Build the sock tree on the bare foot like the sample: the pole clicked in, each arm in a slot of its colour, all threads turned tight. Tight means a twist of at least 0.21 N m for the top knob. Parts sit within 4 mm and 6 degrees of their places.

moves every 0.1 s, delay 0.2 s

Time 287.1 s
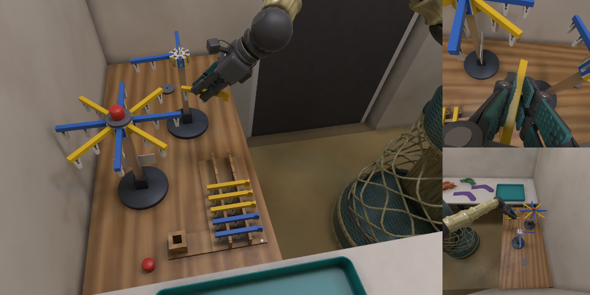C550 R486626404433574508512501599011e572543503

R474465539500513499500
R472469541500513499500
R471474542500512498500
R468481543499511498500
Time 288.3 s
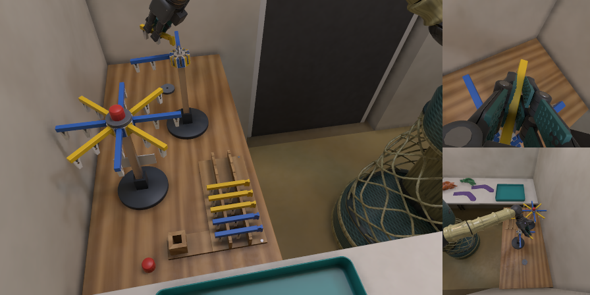C550 R450613453449579535556499583011e571549510

R501502499
hold
hold
hold
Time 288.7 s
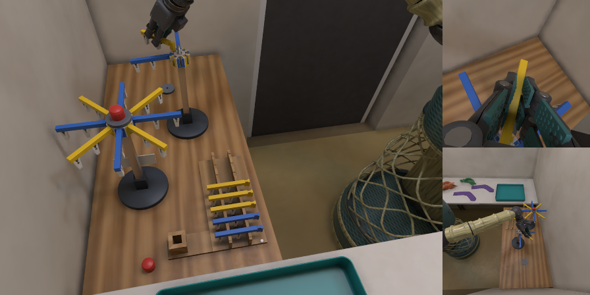C550 R450616452449579535556500583011e570551510

hold
R501499501
R501500503
R500500505
R500501505
R501503503
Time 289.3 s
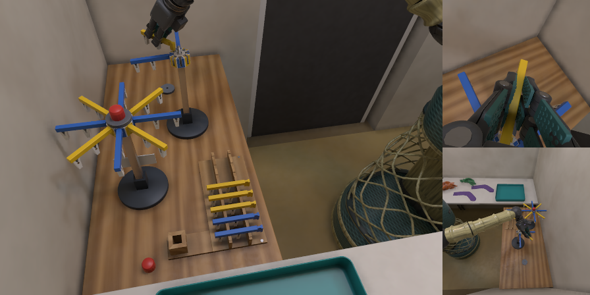C550 R450616453449579535556500583011e570551510

R501504501
R500505500
R500505499
R501505500
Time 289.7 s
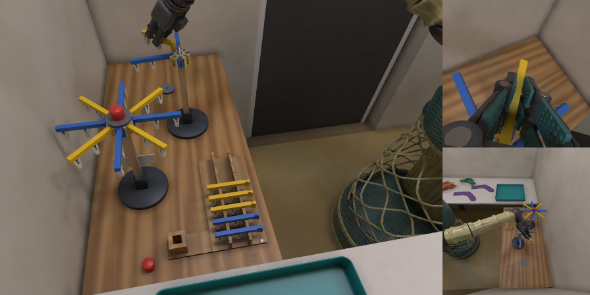C550 R450617455449579535556500583011e570551512

R501505500
R501505499
R501505499
R500505499
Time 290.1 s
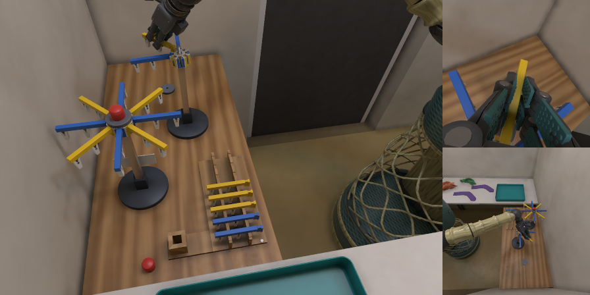C550 R450619455449579535556500583011e570552512

R500505500
R501505500
R501505500
R500505500
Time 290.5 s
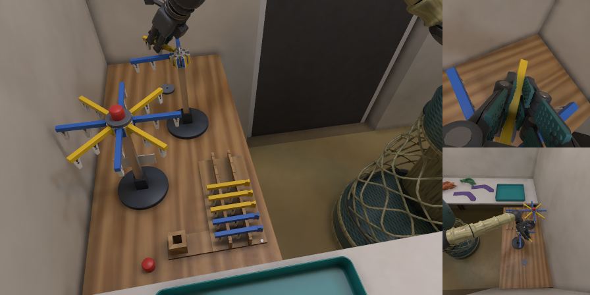C550 R450622455449579535556500583011e569553512

R500503499
R500499499
hold
R501499500
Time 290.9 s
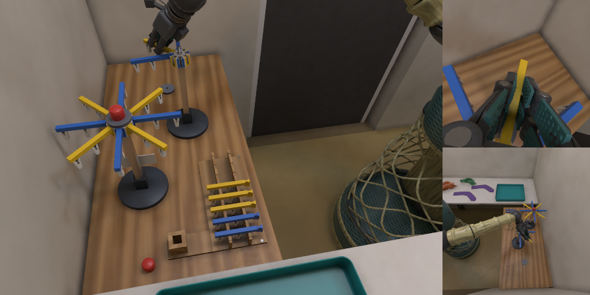C550 R450624454449579535556500583011e569554512

hold
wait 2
R500499499500500500510
hold
hold
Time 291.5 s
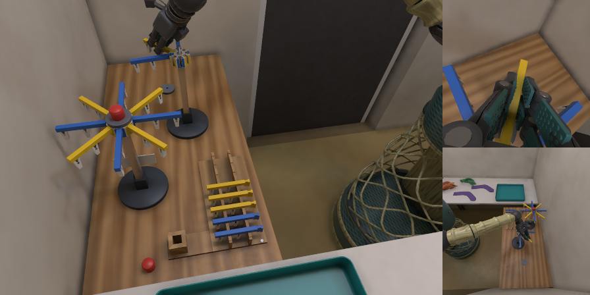C550 R450624455449579535556500583011e569554512

hold
hold
R501492500
R501481500
R504469496500499500500
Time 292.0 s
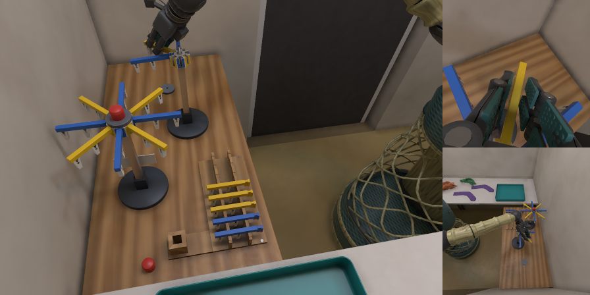C550 R450624455449579535556500583021e569554512

R508462489500497500500
R517465478500496500500
R528475465500494500500
R533487457500492500500
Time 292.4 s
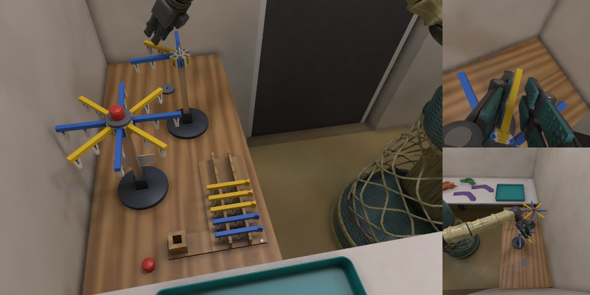C550 R451612453448579534555500584021e571549512

R534498454501491500500
R534509453500490500500
R532515453500489500500
R531519454500488500500
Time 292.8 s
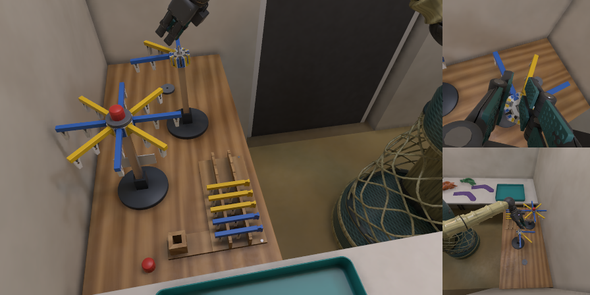C550 R463605438445578529546500589021e575543510

R529524455500488500500
R527528456499488500500
R526531456499488499500
R524533458500487499500
